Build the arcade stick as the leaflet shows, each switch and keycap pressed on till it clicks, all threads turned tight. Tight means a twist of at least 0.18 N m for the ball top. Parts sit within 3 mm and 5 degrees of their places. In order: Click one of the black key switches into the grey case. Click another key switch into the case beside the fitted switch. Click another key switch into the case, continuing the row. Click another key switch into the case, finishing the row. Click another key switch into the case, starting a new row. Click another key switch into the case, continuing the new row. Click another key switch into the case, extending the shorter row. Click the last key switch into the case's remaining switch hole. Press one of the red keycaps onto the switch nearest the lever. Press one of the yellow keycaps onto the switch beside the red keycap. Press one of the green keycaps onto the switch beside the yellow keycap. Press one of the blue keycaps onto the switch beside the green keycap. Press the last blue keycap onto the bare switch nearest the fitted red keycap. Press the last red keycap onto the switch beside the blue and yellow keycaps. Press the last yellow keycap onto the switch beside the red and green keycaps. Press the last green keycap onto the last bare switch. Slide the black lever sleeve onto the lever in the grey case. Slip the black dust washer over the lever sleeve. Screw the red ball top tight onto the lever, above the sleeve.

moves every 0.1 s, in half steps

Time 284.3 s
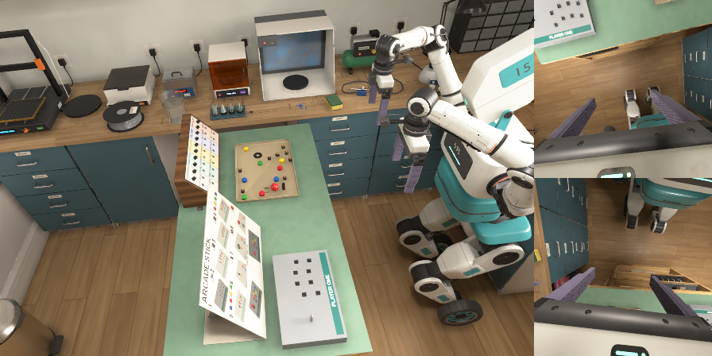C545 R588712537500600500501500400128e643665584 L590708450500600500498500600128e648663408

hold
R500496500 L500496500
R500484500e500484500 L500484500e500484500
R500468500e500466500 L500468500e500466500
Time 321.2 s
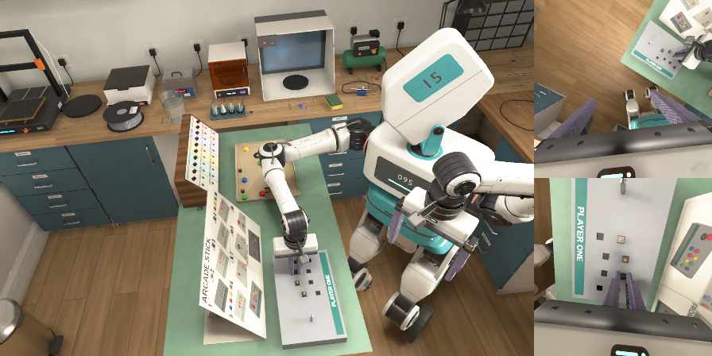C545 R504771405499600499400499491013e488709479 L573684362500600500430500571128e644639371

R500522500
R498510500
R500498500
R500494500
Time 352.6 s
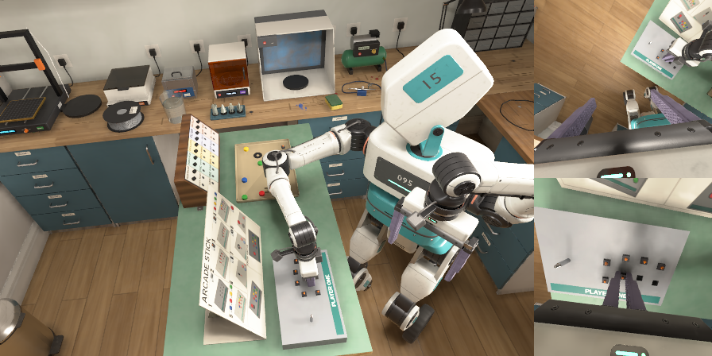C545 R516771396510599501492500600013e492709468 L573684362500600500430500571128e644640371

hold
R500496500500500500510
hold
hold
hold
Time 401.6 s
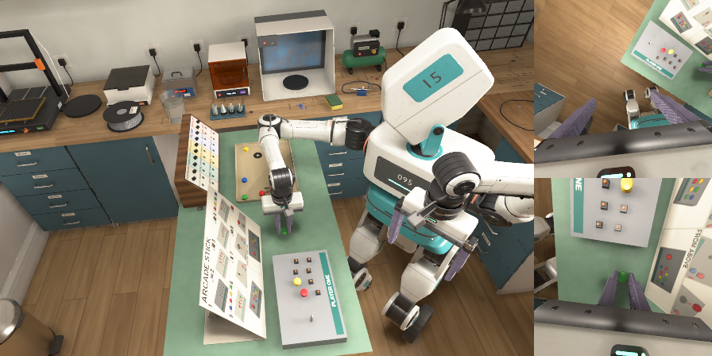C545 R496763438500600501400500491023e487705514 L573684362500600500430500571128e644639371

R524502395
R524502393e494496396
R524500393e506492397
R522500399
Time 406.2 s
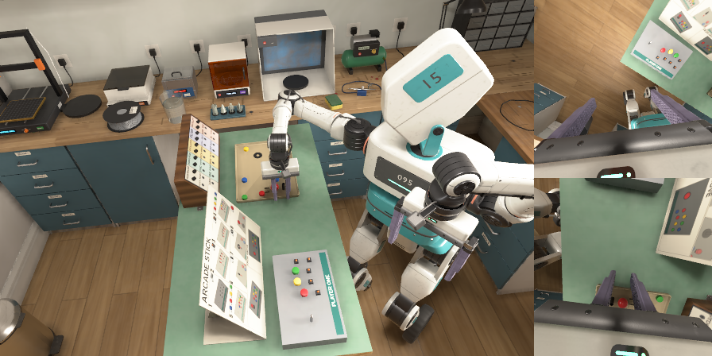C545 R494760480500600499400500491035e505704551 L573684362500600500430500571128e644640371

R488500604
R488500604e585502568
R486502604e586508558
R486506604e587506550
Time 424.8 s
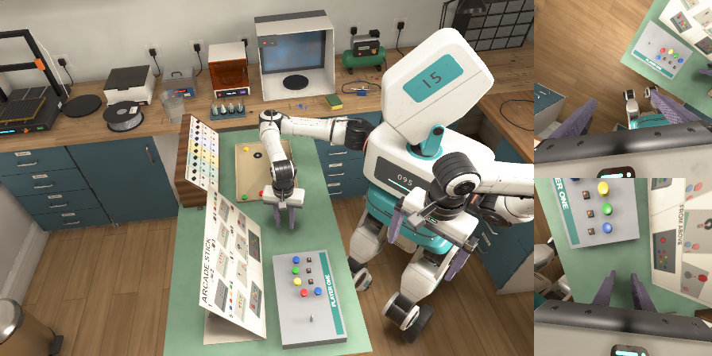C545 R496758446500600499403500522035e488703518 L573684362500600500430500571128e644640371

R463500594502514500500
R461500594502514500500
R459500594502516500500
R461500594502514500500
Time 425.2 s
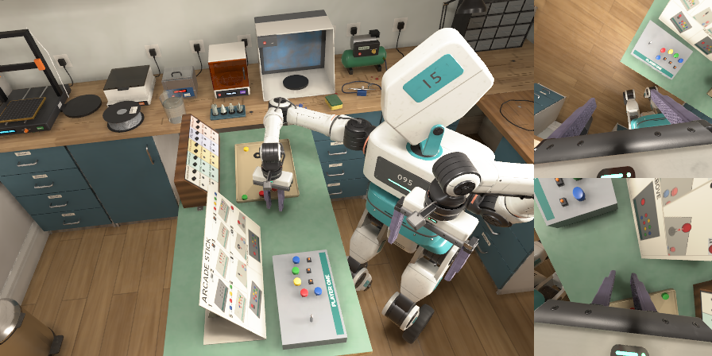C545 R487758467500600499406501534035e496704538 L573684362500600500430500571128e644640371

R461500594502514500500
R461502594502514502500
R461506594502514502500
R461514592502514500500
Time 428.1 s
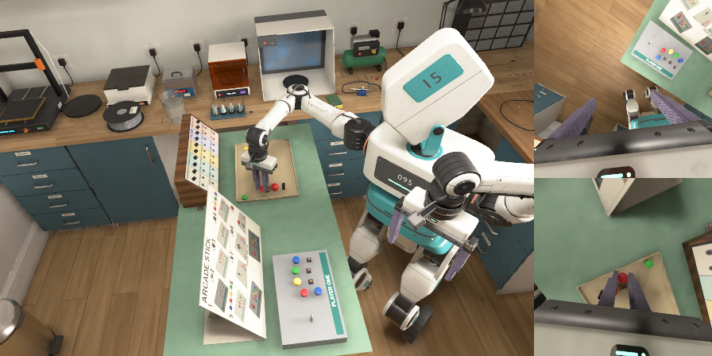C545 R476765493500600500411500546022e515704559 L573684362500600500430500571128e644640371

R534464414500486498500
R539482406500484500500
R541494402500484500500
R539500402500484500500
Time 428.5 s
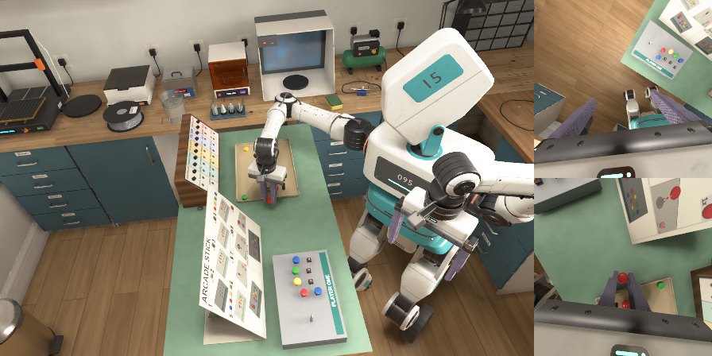C545 R484762473500600501406500535022e502705547 L573684362500600500430500571128e644640371

R539500402498484498500e448494423 Le502500500
R539500404498484498500
R539500404498484500500
R541502404500484500500
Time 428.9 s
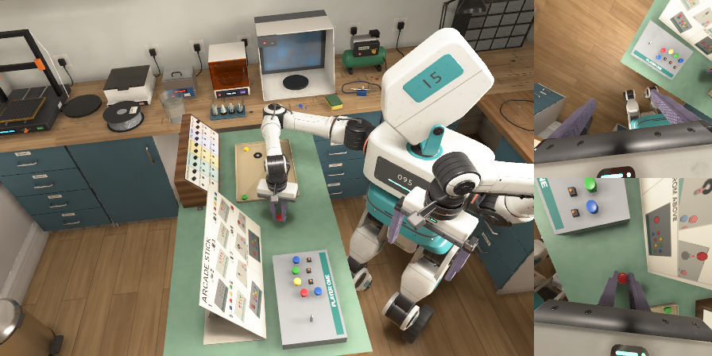C545 R493762451500600501403500523022e491704528 L573684362500600500430500571128e644639371

R539500402500484500500
R539500402498484500500
R539500404498484500500
R539500404498484500500e492494402
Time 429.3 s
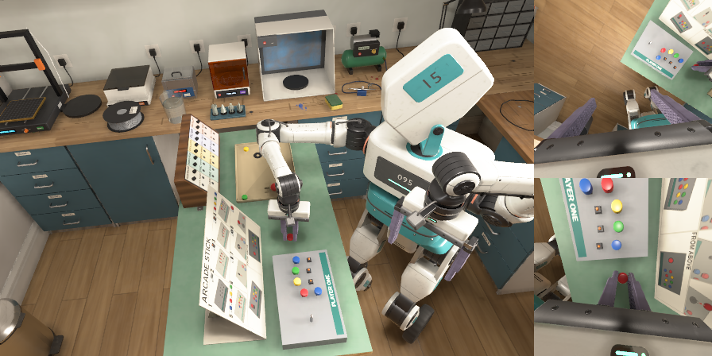C545 R502762430500600501401500511022e486704505 L573684362500600500430500571128e644639371

R539500402498484500500e500488401
R539500402498484500500e508494399
R539500404498484500500
R539500406498484500500
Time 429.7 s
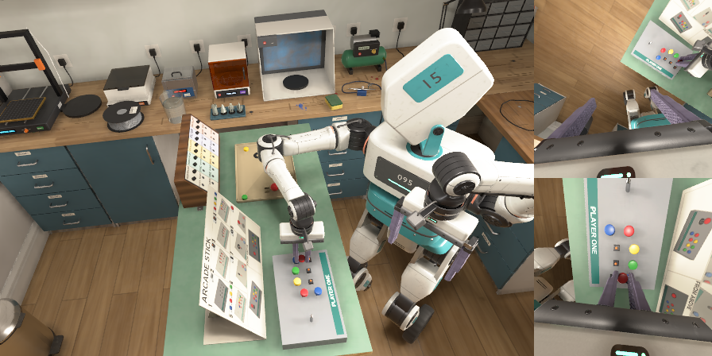C545 R510762408500600501400500499022e487702482 L573684362500600500430500571128e644639371

R537504410498484500500
R527514431498488500500
R516522456498494500500
R506516481
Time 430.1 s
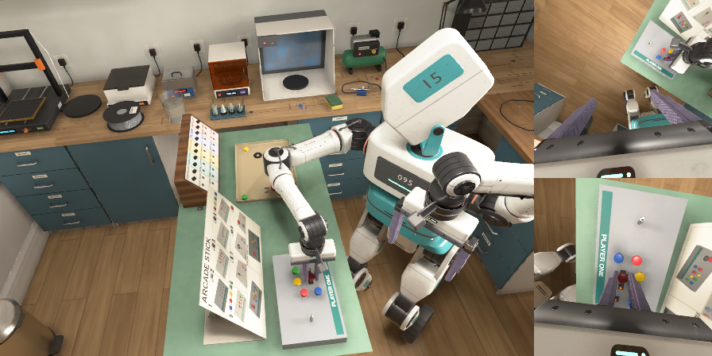C545 R516764395500600501400500492022e493703466 L573685362500600500430500571128e644639371

R502504496498498500500
hold
hold
R498508500
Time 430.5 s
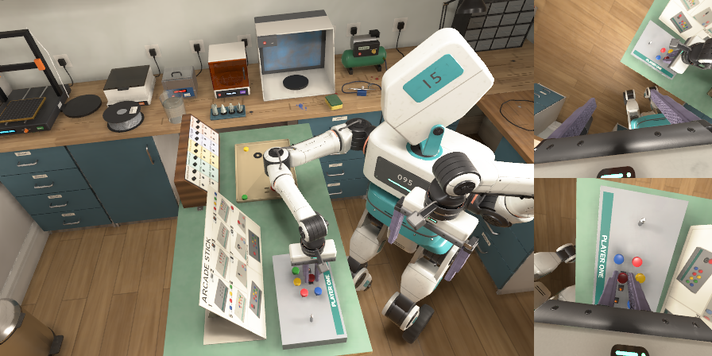C545 R516765395500600500400500491022e493704466 L573684362500600500430500571128e644640371

R498516500
R498518500
R500516500
R500514502
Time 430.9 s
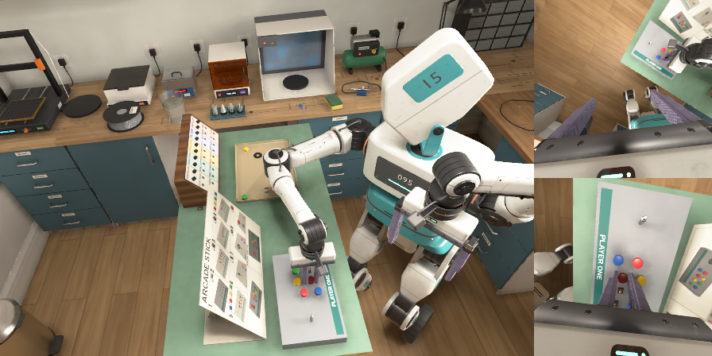C545 R516768395500600500400500491022e492705466 L573684362500600500430500571128e644640371

R500514500
R500518500
R500522500
R500510500
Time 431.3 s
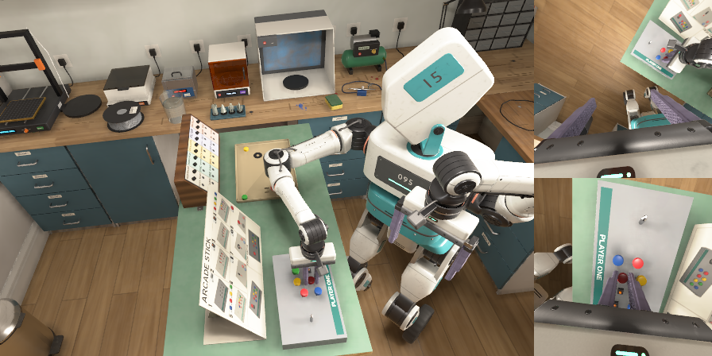C545 R516769395500600500400500491022e492706466 L573684363500600500430500571128e644639371

R500498500
R500496500
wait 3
R500496500500500500510
R500496500500500500507
hold
hold
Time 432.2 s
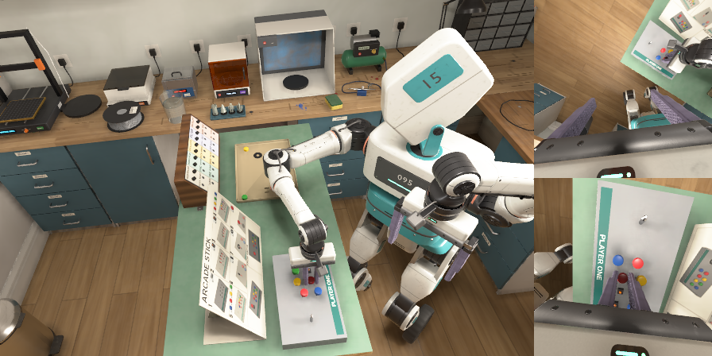C545 R516769395500600500400500491022e492706466 L572684362500600500430500571128e644640371

hold
hold
hold
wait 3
R498498502
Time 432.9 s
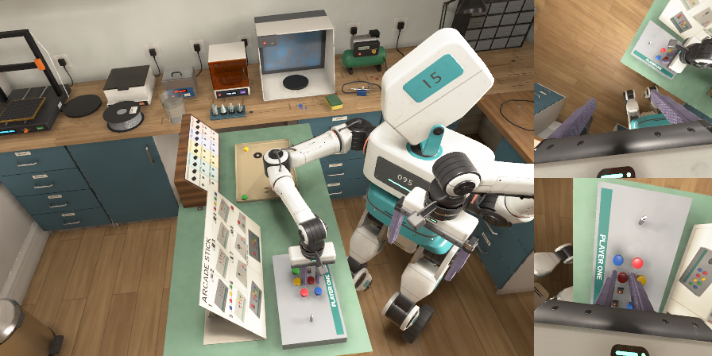C545 R516768395500600500400500491029e492705466 L573684362500600500430500571128e644639371

R497480510
R492462523500500500506
R483462552
R474470581
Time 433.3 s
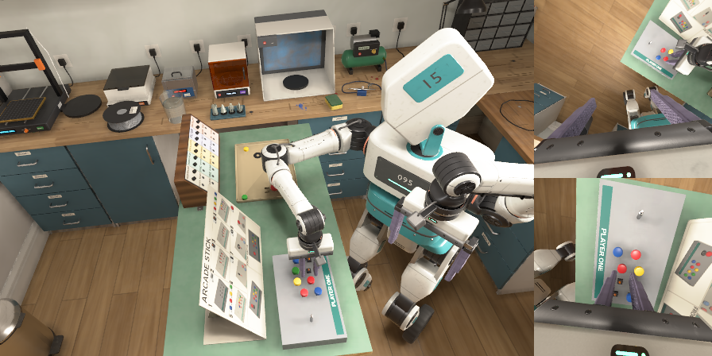C545 R514762401500600500400500491029e490703472 L573685362500600500430500571128e644640371

R467482596
R465492598
R466500600
R466502602
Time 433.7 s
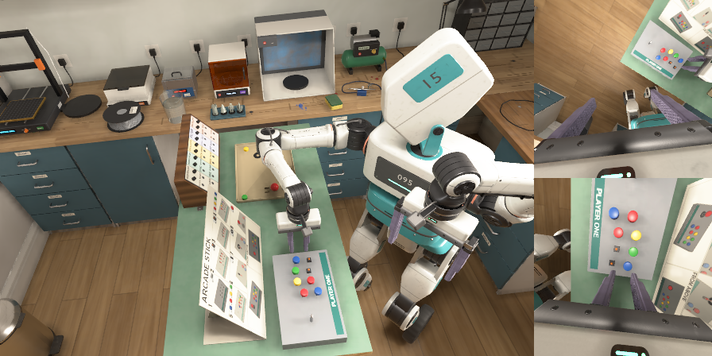C545 R506759422500600499400500491035e486703494 L573685362500600500430500571128e644640371

R466502602
R466500600e511496609
R466500600 Le500500500
R468500600
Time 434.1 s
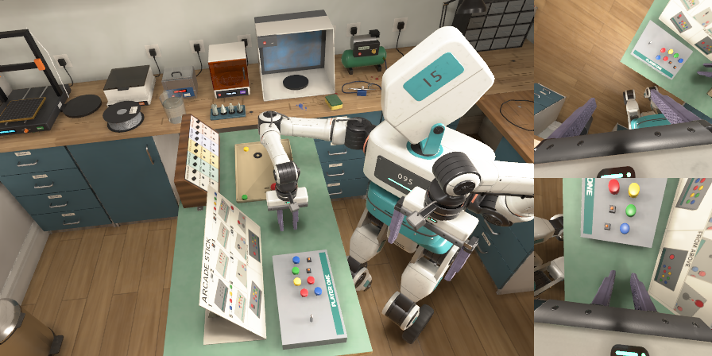C545 R499759444500600499400500491035e488703519 L573684362500600500430500571128e644639371

R466500600
R466500600
R466502600
R466500600
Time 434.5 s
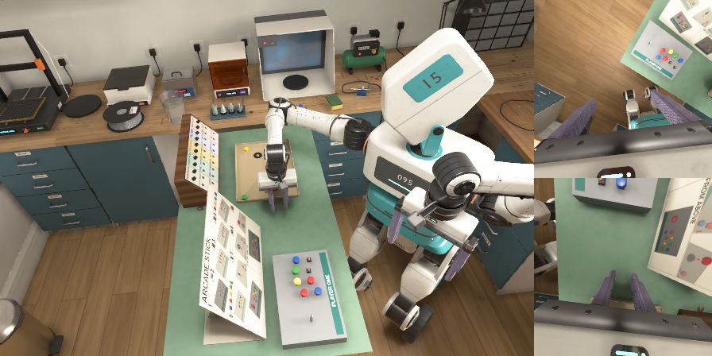C545 R491760466500600499400500491035e498704541 L573684362500600500430500571128e644640371

R466500600
R466500600
R466500600
R466500600e560502554
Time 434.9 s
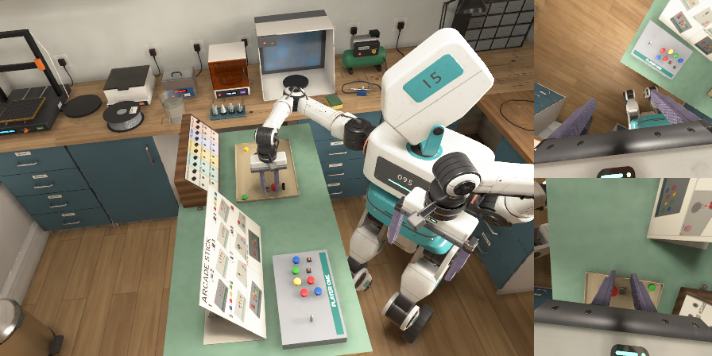C545 R484760489501600499400500491035e512704557 L573684362500600500430500571128e644640371

R466500600e557506545
R466500600e556504539
R466500600e552502533
R466500600e543502526
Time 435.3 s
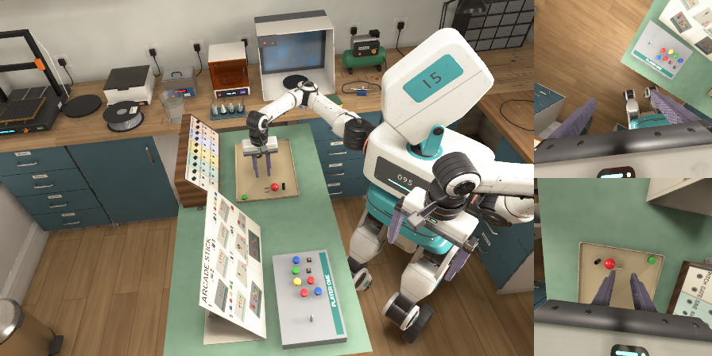C545 R476760511501600499400501491035e525705566 L573684362500600500430500571128e644640371

R466500600e538504520
R466500600502500502500e532502515
R465500598e525500512
R466500600e517498508
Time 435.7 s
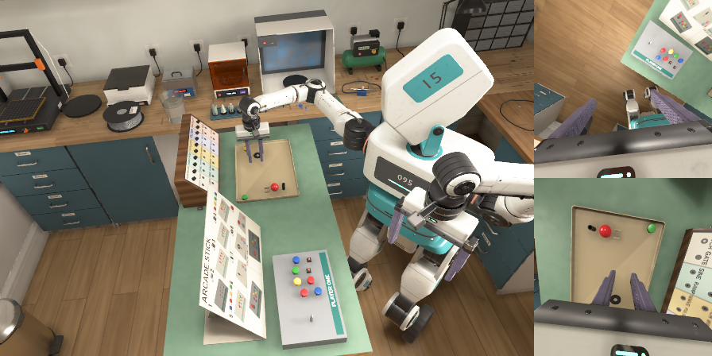C545 R468760533500600499400500491035e532705570 L573684362500600500430500571128e644640371

R466500600e511498505
R466502600e502498502
R466504600e496498498
R465510598e489498495
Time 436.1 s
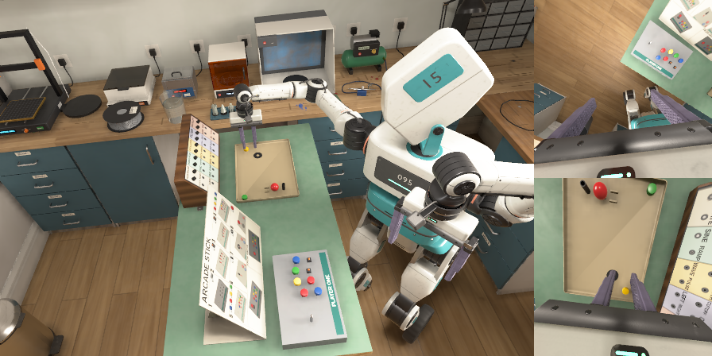C545 R461760555501600499400500491035e533705570 L573684362500600500430500571128e644639371

R467526592e485500495
R470542579
R479548550
R490546523
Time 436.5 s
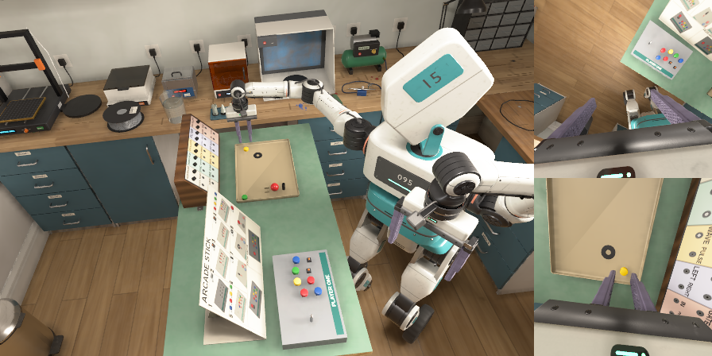C545 R455768572501600499400501491035e530705569 L573684362500600500430500571128e644639371

R497528506
hold
hold
hold
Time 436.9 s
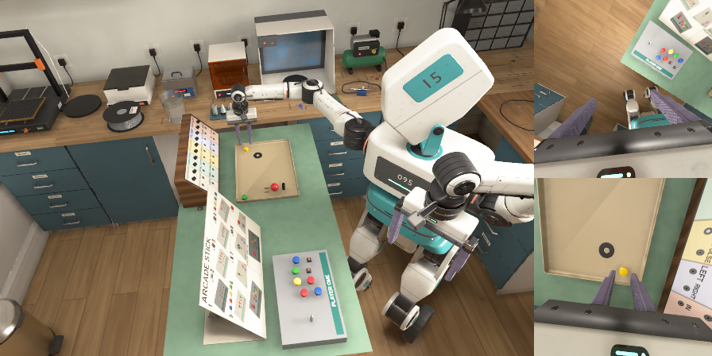C545 R455771573500600500400500491035e530705569 L573684362500600500430500571128e644639371

R498518498
R498536498
R498542498
R498536500
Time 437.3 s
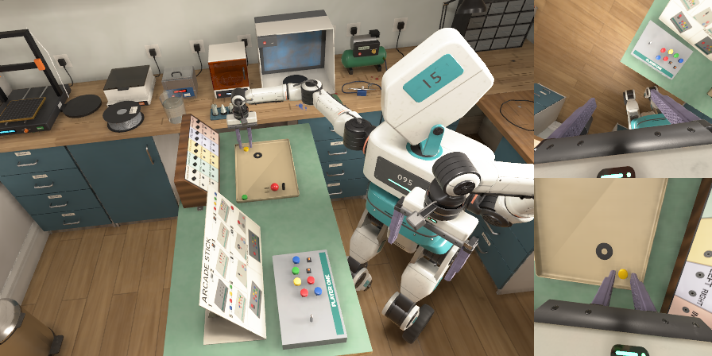C545 R454778572500600500400500491035e529706569 L573684362500600500430500571128e644639371

R500522500
hold
hold
R500498500500500500465
hold
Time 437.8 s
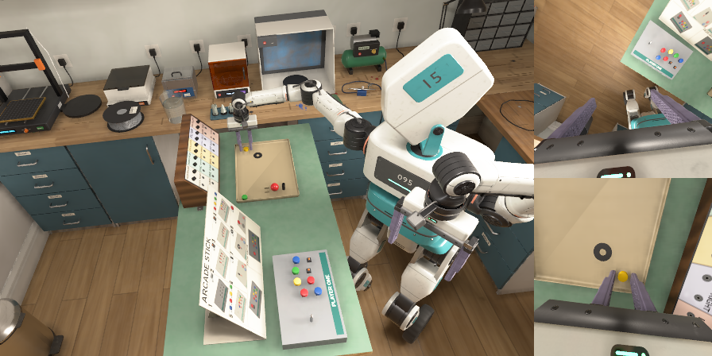C545 R454780572500600500400500491035e529706569 L573684362500600500430500571128e644639371

hold
hold
hold
hold
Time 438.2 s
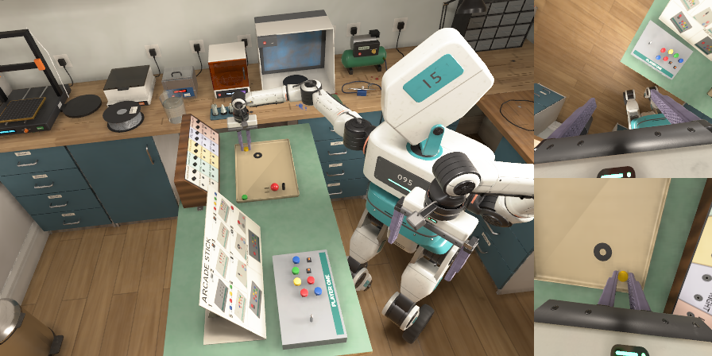C545 R454780572500600500400500491023e529706569 L573684362500600500430500571128e644639371

R500496500
R500476498e500504500
R503454492e506502503
R509434473e511494507
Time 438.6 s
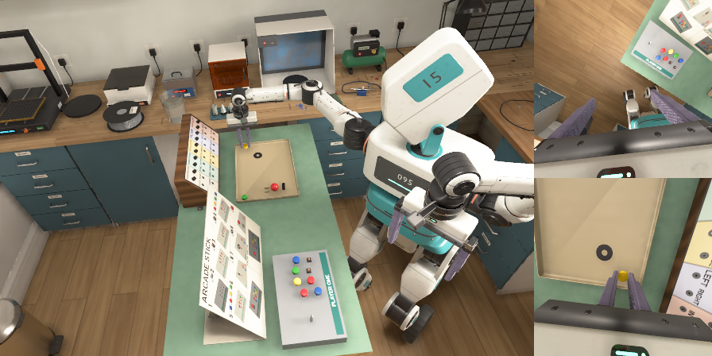C545 R455773571500600500400500491022e530706569 L573685362500600500430500571128e644639371

R519426452e511494507
R527440427
R533464410
R535484402
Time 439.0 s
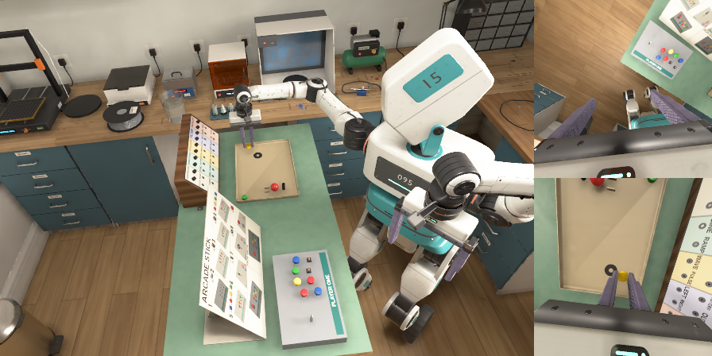C545 R461762554499600501400499491022e534705571 L573684362500600500430500571128e644640371

R536496398e500502502
R538500396e496506498
R538500396e491506493
R538500396e481502492
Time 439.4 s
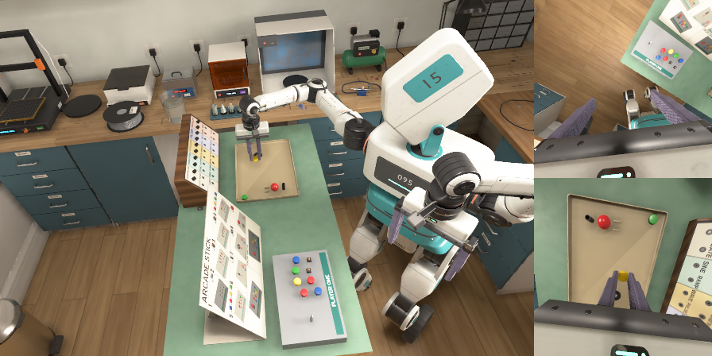C545 R469761532499600501400499491022e533705570 L573684362500600500430500571128e644640371

R536502396e473500489
R536502396e466500483
R538502396e460500480
R538500398
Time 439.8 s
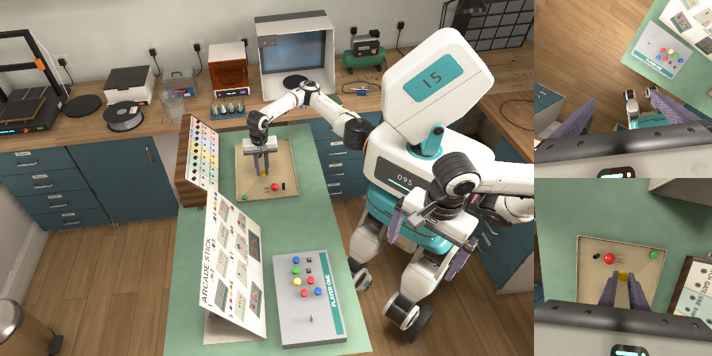C545 R477762509500600501400500491022e526705567 L573684362500600500430500571128e644639371

R536500398
R536500398
R536500398
R536500398
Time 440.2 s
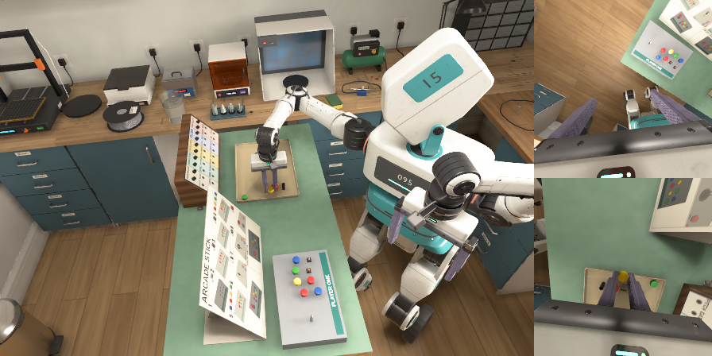C545 R485762487500600501400500491022e513704558 L573684362500600500430500571128e644639371

R536500398
R536500400
R538500400
R538500398e443494411 Le498500500
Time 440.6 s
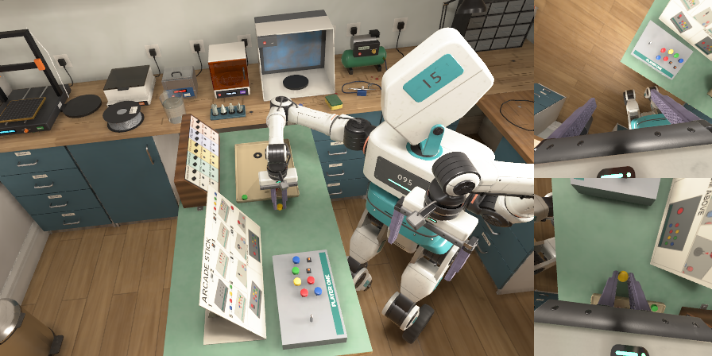C545 R494762464500600501400500491022e498705541 L573684362500600500430500571128e644639371

R536500398
R534500400
R536502400
R536500400
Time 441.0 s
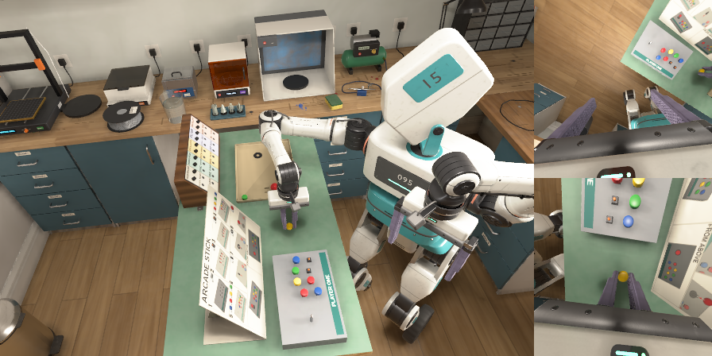C545 R501762445500600501400500491022e488703518 L573684362500600500430500571128e644639371

R536500400
R536500398
R536500400e500494396
R536500400e508490399
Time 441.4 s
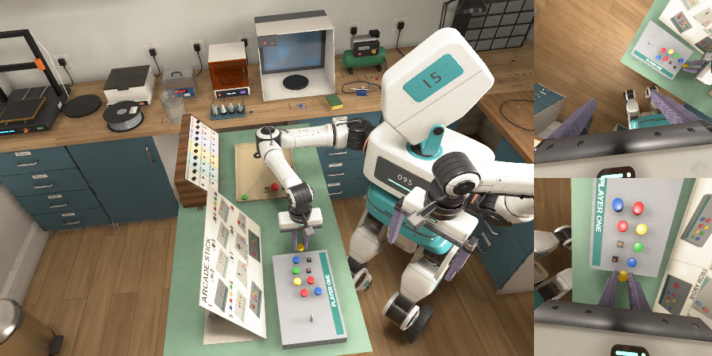C545 R510762420500600501400500491022e486703493 L573684362500600500430500571128e644639371

R533502404
R525512429
R516520456
R506516479
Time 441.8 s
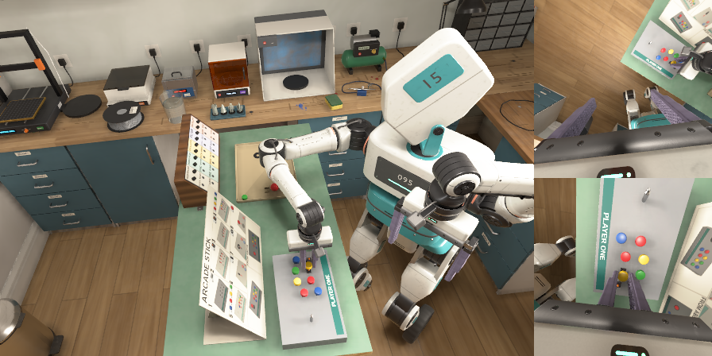C545 R515765406500600501400500491022e489703476 L573684362500600500430500571128e644639371

R501506494
hold
hold
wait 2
R500508500
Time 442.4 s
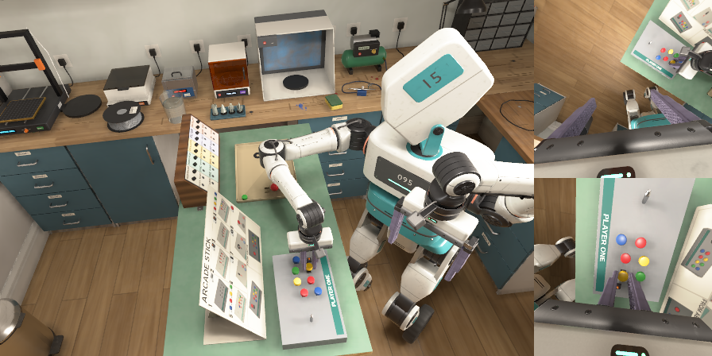C545 R515765406500600500400500491022e489703476 L573684362500600500430500571128e644639371

R498516500
R498518500
R500516500
R500514502
